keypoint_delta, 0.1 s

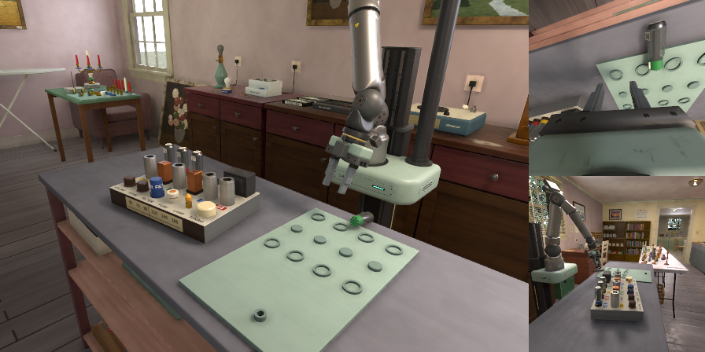R 194 361 838, -32 93 -16, 58 6 -81, 46. Base. Camera 460, 1 37 93, 100 -2 0

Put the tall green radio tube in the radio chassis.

R548513484506504481519499491 B500500500
